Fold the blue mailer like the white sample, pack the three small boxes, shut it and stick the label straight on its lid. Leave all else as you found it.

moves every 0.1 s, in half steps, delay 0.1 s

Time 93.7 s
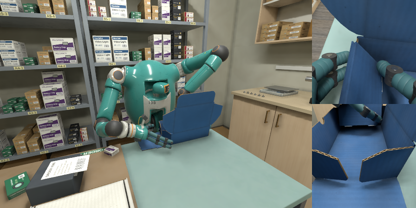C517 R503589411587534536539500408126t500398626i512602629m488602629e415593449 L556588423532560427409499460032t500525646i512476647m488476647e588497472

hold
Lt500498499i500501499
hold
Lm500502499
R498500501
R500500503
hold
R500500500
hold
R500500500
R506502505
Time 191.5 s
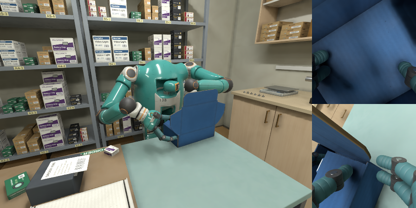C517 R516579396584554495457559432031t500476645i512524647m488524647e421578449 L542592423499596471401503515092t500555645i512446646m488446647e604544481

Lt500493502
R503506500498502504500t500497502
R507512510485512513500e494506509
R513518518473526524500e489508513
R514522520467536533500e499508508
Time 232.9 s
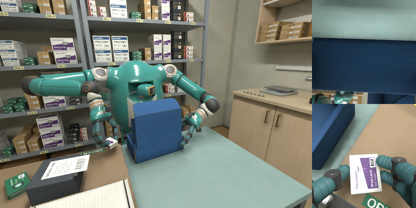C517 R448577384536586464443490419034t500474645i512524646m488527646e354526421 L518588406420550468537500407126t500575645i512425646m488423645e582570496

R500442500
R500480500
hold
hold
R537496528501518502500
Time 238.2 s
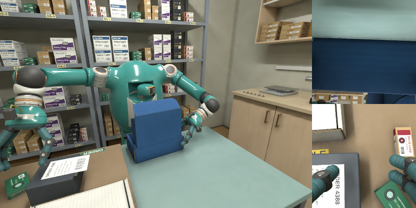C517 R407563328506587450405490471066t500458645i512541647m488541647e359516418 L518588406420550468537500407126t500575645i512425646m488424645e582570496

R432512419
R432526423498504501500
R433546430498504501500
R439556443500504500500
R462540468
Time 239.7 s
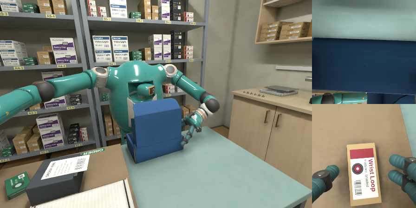C517 R385587305504586450404490475066t500458645i512541647m488541647e373531408 L518588406420550468537500407126t500575645i512425646m488423645e582570496

R500510500
R500500500
Rt500504500i500496500m500496500
Rt500512500i500488500m500488500
Rt500512500i500488500m500488500
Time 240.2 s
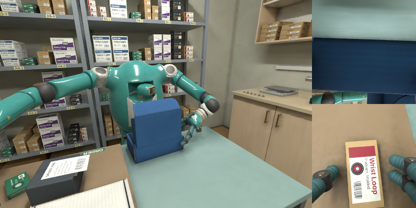C517 R385589305504586450404490475063t500460646i512540647m488539647e373532408 L518588406420550468537500407126t500575645i512425646m488423645e582570496

Rt500512500i500488500m500488500
Rt500502500i500499500m500499500
Rt500504499i500497499m500497499
Rt500505499i500498499m500496499
Rt500506499i500496499m500494499
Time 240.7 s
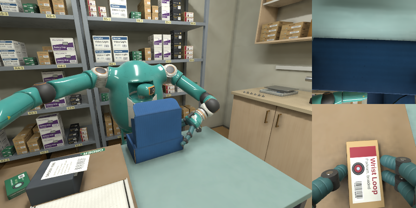C517 R385589305504586450404490475042t500470645i512529646m488530647e373532408 L518588406420550468537500407126t500575645i512425646m488423645e582570496

hold
Ri500497500m500493499
R500492500
R500456500t500505499
R500416500m500493499
R500398500
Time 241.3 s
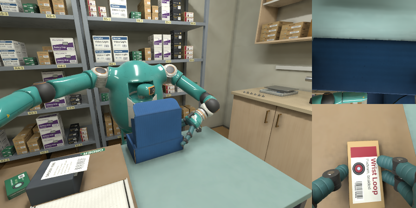C517 R385585305504586450404490475038t500472645i512524646m488529647e373531408 L518588406420550468537500407126t500575645i512425646m488423645e582570496

R498404501
R498442501500500500500
R500480500
hold
hold
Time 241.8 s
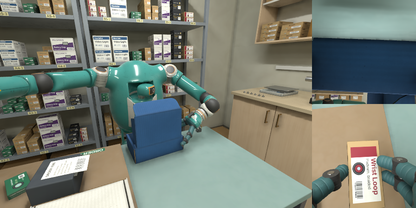C517 R385567305504586450404490476038t500472645i512524646m488529647e372522408 L518588406420550468537500407126t500575645i512425646m488423645e582570496

R527494530
R553486563500498500500
R560486580500496500500
R565488584500496500500
R565494584
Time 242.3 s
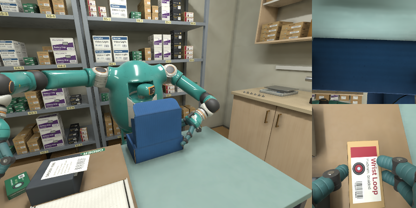C517 R396564318505586449404490474038t500472645i512524646m488530647e363519414 L518588406420550468537500407126t500575645i512425646m488423645e582570496

R568498584502496499500
R568500584502496499500
R567502583502496499500
R565502581e493488507
R567502583500496500500e500488503
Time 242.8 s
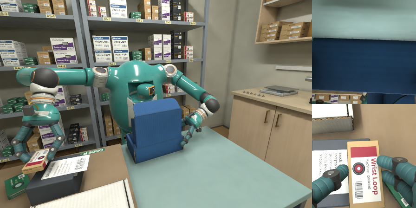C517 R414564341506586449405490471038t500472645i512524646m488530647e355516421 L518588406420550468537500407126t500575645i512425646m488423645e582570496

R567502583e503492498
R564502582502496499500
R567506583503496500500
R567500583
R567502583502496499500
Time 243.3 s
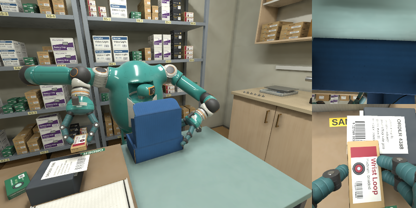C517 R430564361508586449406490469038t500472645i512524646m488529647e357514419 L518588406420550468537500407126t500575645i512425646m488423645e582570496

R565502581
R565502581501496502500
R567502580501496502500
R574504575
R579506566502498499500e592512456
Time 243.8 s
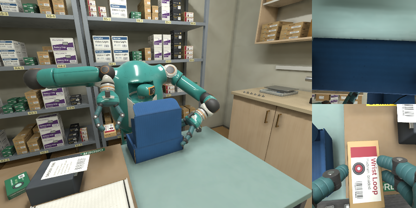C517 R451565386509586450407490466038t500472645i512524646m488529647e369517410 L518588406420550468537500407126t500575645i512425646m488423645e582570496

R587508556e604510460
R594508548500496500500
R597512543e619506471
R597510539e618486482 Lt500486505m500511504
R598512533502500499500e614478494
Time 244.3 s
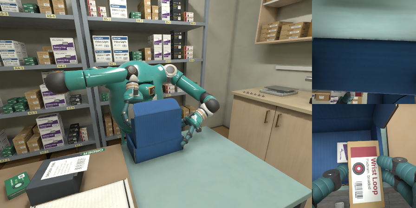C517 R476567400510586450407490464038t500472645i512524646m488529647e398520400 L518588406420550468537500407126t500575645i512425646m488423645e582570496

R596514524502500499500e604476504
R586532497e582498508
R571552469
R546576462
R522592469
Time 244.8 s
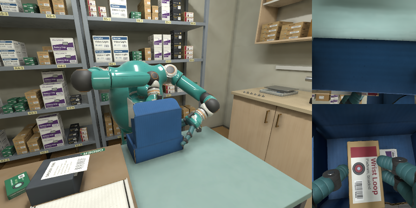C517 R499576400510586450407490464038t500472645i512524646m488529647e424519400 L518588406420550468537500407126t500575645i512425646m488423645e582570496

R507578483
R500552493t500504499i500499500m500494499
R499526498t500502500m500497500
Rt500499500i500501500m500501500
Rt500498500i500502500m500502500
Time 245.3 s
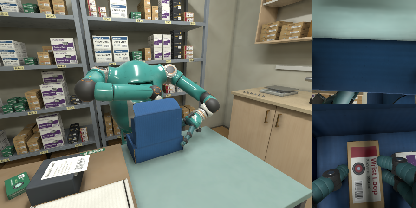C517 R501591397511586450407490464039t500471646i512524646m488530647e425529401 L518588406420550468537500407126t500575645i512425646m488423645e582570496

Rt500497500i500504500m500503500
Rt500496500i500505500m500504500
Rt500493500i500508501m500507500
Rt500493500i500507501m500507500
Rt500493499m500506499
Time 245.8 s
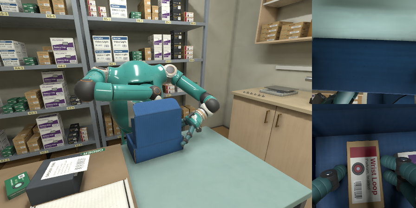C517 R500592397510586450407490464049t500467646i512531646m488535647e425529401 L518588406420550468537500407126t500575645i512425646m488423645e582570496

Rt500494499i500503500m500502499
Rm500499500
hold
Rm500497500
Rt500497500
hold
Rt500498500
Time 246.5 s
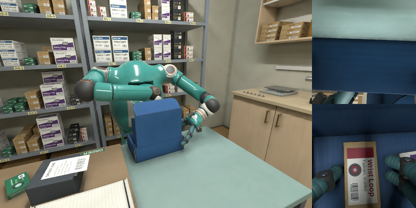C517 R500592397510586450407490464055t500463645i512535647m488535646e425529400 L518588406420550468537500407126t500575645i512425646m488423645e582570496

hold
R502496503
R500482507
R496462515t500499500
R487434524t500499501
R474414529t500501501
R447422516t500502500
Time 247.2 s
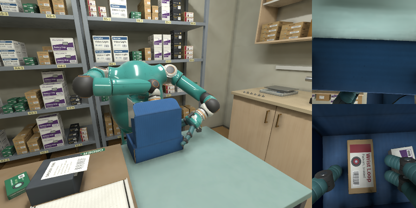C517 R498581401511586450407491464056t500462646i512535647m488535646e424525400 L518588406420550468537500407126t500575645i512425646m488423645e582570496

R419444494t500498500i500504500m500503500
R402462477t500490500i500512500m500511501
R399474472m500511500
R397478470
R398478467498496501500e376474530
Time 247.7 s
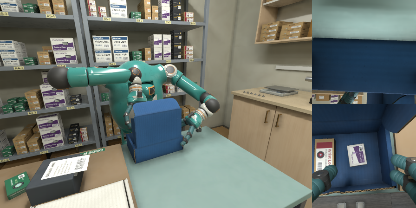C517 R477569398511586450407491464071t500455646i512543647m488543647e402516400 L518588406420550468537500407126t500575645i512425646m488423645e582570496

R400482461498492501500e371474543
R403486454500488500500e372478558
R406490444501486502500
R410494439501486502500
R409496435500486500500
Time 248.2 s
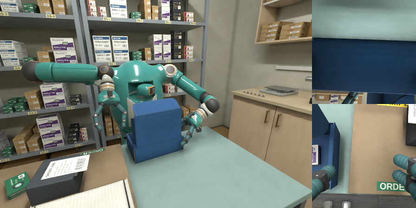C517 R448564385515586452411490455077t500453646i512546647m488546646e367510412 L518588406420550468537500407126t500575645i512425646m488423645e582570496

R412496435499486498500
R412494435500488500500
R412494435500486500500
R411496434500486500500
R409498435500486500500
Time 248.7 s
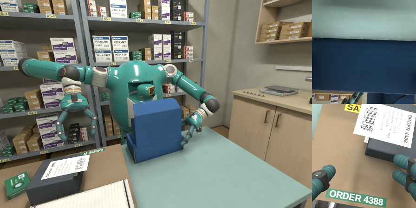C517 R423563367522586455418491444077t500453646i512546647m488546646e348506431 L518588406420550468537500407126t500575645i512425646m488423645e582570496

R412496435498486501500
R412496435498486501500
R412508440500486500500
R411522441500486500500
R416542447498486501500
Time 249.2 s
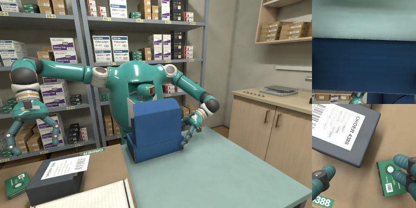C517 R399564350528586458426492434077t500453646i512546647m488546646e344505438 L518588406420550468537500407126t500575645i512425646m488423645e582570496

R422558457498486501500
R450544475498490501500
R481518491
R499502498
R501500502500500500500 Lt500487504m500512504
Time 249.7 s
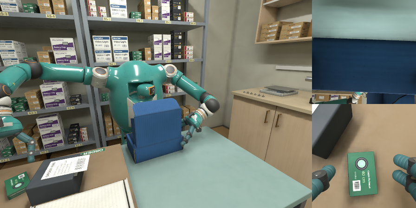C517 R385573342531586460432491428077t500453646i512546647m488546646e344509435 L518588406420550468537500407126t500575645i512425646m488423645e582570496

R500500500
hold
hold
R501516502e502496496
R501538502
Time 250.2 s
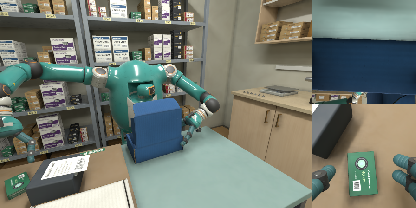C517 R385573342532586460432492428077t500453646i512546647m488546646e344509435 L518588406420550468537500407126t500575645i512425646m488424645e582570496

R502548499500502500500
R500554500
R500548500500502500500
R500546500
R500532500500502500500
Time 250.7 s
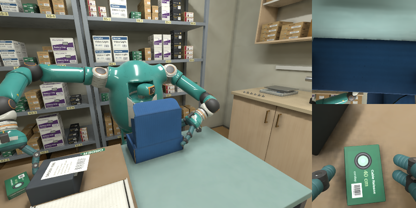C517 R385586343531586460431492428077t500453646i512546647m488546646e345511433 L518588406420550468537500407126t500575645i512425646m488424645e582570496

R500512500
hold
Rt500502500i500498500m500497500
Rt500511500i500489500m500489500
Ri500488500m500488500
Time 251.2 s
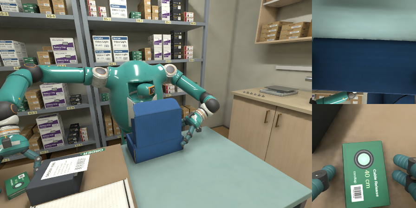C517 R385589343531586460430492429075t500454646i512546647m488545646e345513432 L518588406420550468537500407126t500575645i512425646m488424645e582570496

Rt500511499i500488500m500488500
Rt500507499m500493500
Rt500504499i500497500m500497500
Rt500505499i500497499m500496499
hold
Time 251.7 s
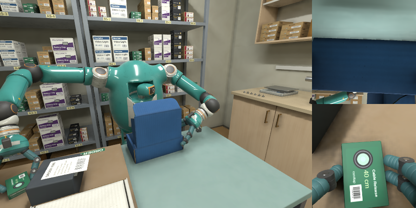C517 R385589343531586460430492429052t500465645i512533647m488534647e345513432 L518588406420550468537500407126t500575645i512425646m488424645e582570496

Rt500506499i500496499m500495499
hold
R500496500i500497500
R500464500m500495500
R500424500
R498400501
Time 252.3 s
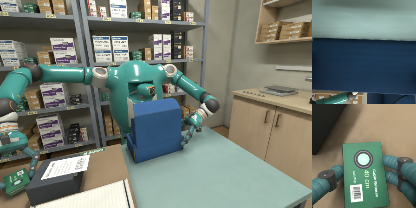C517 R385584342531586460430492429050t500466645i512531646m488534647e345512433 L518588406420550468537500407126t500575645i512425646m488424645e582570496

R500400503m500493499
R501432502
R500472500
hold
hold
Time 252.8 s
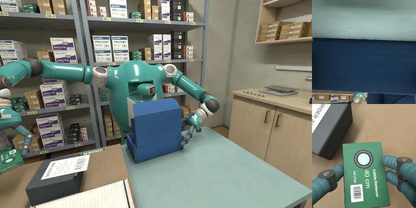C517 R385567343531586460430492429049t500466645i512531646m488534647e344506436 L518588406420550468537500407126t500575645i512425646m488424645e582570496

R536492523500504500500
R572484549500510500500
R585482560500514500500
R583490561500514500500
R586496561500512500500
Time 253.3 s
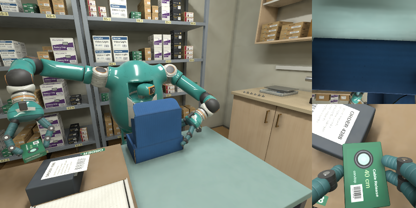C517 R400564353527586457425491435049t500466645i512531646m488534647e343504439 L518588406420550468537500407126t500575645i512425646m488424645e582570496

R588500560502512499500
R585502560502514499500
R585502560502514499500
R585502560502514499500e530504456
R585504560502512499500e535510450
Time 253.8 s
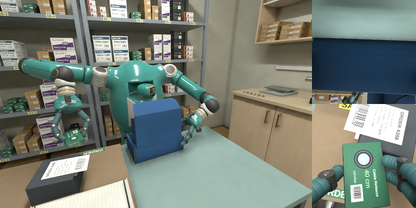C517 R423564369522586454417491444049t500466645i512531646m488534647e345505434 L518588406420550468537500407126t500575645i512425646m488424645e582570496

R585502560500512500500e546518440
R585502560502514499500e560518432
R585502557502514499500e575516429
R586506559503514500500e590518426
R588504555500512500500e602516429
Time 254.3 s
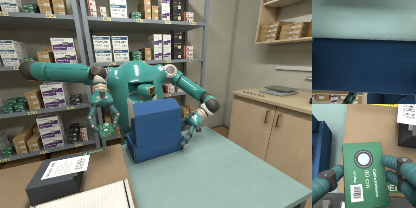C517 R444565384517586452412492454049t500466645i512531646m488534647e360509418 L518588406420550468537500407126t500575645i512425646m488424645e582570496

R589510549500512500500
R591510545500510500500
R594510541502506499500
R595514540502504499500
R594516531
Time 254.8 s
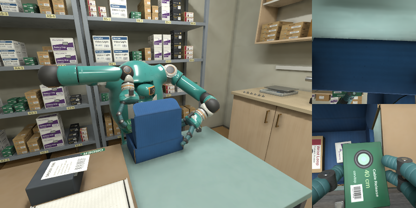C517 R472567398512586451408492463049t500466645i512531646m488534647e392514402 L518588406420550468537500407126t500575645i512425646m488424645e582570496

R591526504
R581540476
R556562462
R532578465
R514566478
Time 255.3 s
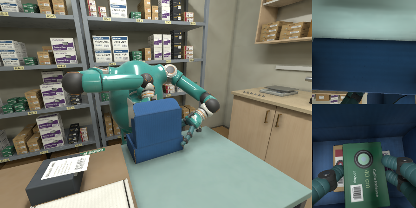C517 R492579396511586451407491464049t500466645i512531646m488534647e415521399 L518588406420550468537500407126t500575645i512425646m488424645e582570496

R503544490t500504500m500494499e501518502
R499522498t500501500i500499500m500498500
Rt500499500i500501500m500501500
R498502501t500498500i500503500m500502500
Rt500497500i500504500m500504500
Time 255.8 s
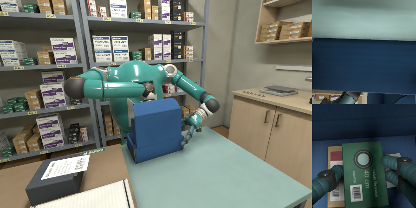C517 R493587394512586451407492463051t500465645i512531646m488535647e416526399 L518588406420550468537500407126t500575645i512425646m488424645e582570496

Rt500496500i500505500m500505500
Rt500495500i500509500
Ri500506500
Rt500498500
hold
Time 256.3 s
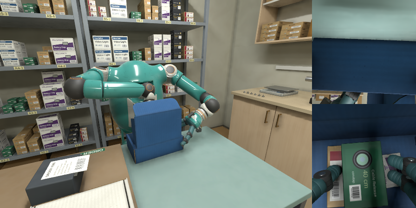C517 R493587394512586451407492463063t500459645i512539646m488540647e416527399 L518588406420550468537500407126t500575645i512425646m488424645e582570496

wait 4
R494478512
R489456525
R483450532
R477456534t500504501i500496501m500496500
R465460523t500505501i500495501m500495500
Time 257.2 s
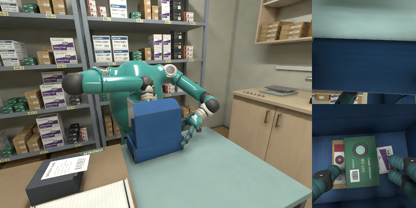C517 R490578399512586451407492463063t500459645i512539646m488540647e415522399 L518588406420550468537500407126t500575645i512425646m488424645e582570496

R455464510t500505500m500495500
R447470498t500505500i500495500m500495500
R444474491502502499500t500505500i500495500m500495500
R443476486520512486500t500504499i500497499m500497499
R442476485540522474500t500512497i500491498m500491498
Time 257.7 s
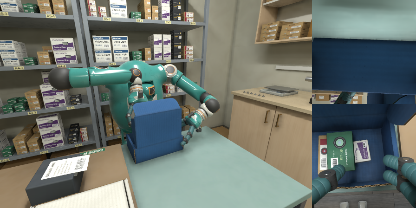C517 R477569400513587453407495464049t500467646i512532647m488533647e403517400 L518588406420550468537500407126t500575645i512425646m488424645e582570496

R442476480548528468500t500504499i500497499m500497499
R443476479549530465500t500499501i500500501m500500501
R447476474550530464500i500503501
R448476468550530464500t500496501m500502501
R449478463550530464500e418496554
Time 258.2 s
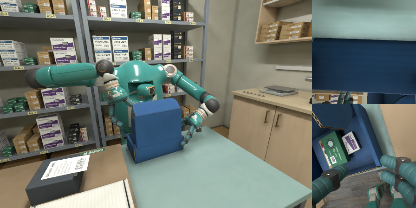C517 R462563395535593488406535498043t500470646i512530647m488530647e371517409 L518588406420550468537500407126t500575645i512425646m488424645e582570496

R453478462549528462500
R455478461549528462500
R458478461550530467500
R484474467552534483500
R513470473555536498500
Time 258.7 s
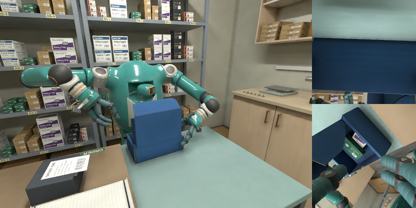C517 R451557386562578512425553539045t500468646i512530647m488531647e354518421 L518588406420550468537500407126t500575645i512425646m488424645e582570496

R527470476556534506500
R525472477557534508500
R525470477556536506500
R524470475556536506500
R524470475556534506500
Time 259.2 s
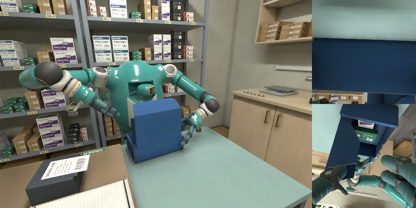C517 R457548379568567530449513585045t500468646i512530647m488531647e364520413 L518588406420550468537500407126t500575645i512425646m488424645e582570496

R525472477556534506500
R524470478556536506500
R524470478556536506500
R523472476556536506500
R524472475556536506500
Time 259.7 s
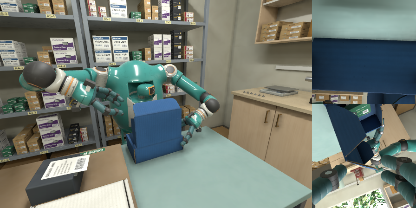C517 R464539372576553539480462590045t500468646i512530647m488531647e373520408 L518588406420550468537500407126t500575645i512425646m488424645e582570496

R523472476556536506500
R522472479551532505500
R513482488532520504500
hold
hold
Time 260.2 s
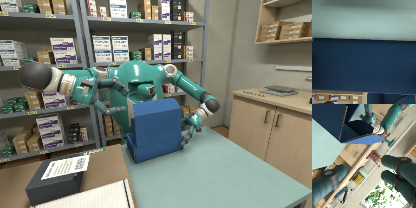C517 R469533367583541537505428569045t500468646i512530647m488531647e377519406 L518588406420550468537500407126t500575645i512425646m488424645e582570496

hold
R528516512499498498500
R558532522496498498500e516510491
R571538528496496498500e522512489
R563534529
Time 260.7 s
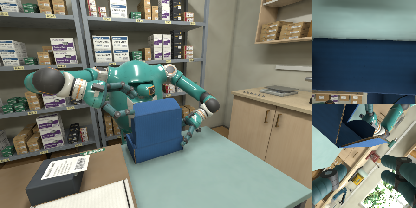C517 R477538371583541537503429571045t500468646i512530647m488531647e379521405 L518588406420550468537500407126t500575645i512425646m488424645e582570496

R530534535501500502500
R496532542 Li500511504m500512505
R477528551485494493500
R476524556467484484500
R479526557457480481500
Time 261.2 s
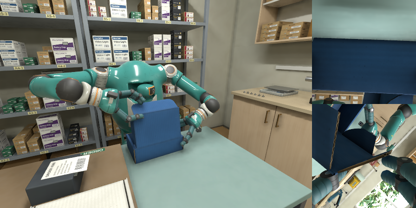C517 R480546382583541538498435576045t500468646i512531647m488531647e375524406 L518588406420550468537500407126t500575645i512425646m488424645e582570496

R481532556456478480500i500499500
R483538552456476480500
R485542548456476480500
R490542537456478480500
R496538525457480481500t500501500i500498500
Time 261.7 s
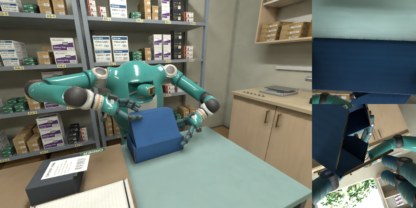C517 R476554395583541538473470591046t500468646i512531647m488531647e364529413 L518588406420550468537500407126t500575645i512425646m488423645e582570496

R500532514461482484500
R502528506467482484500
R504524499472486485500
R505522494479490491500
R506520488t500501499i500497499
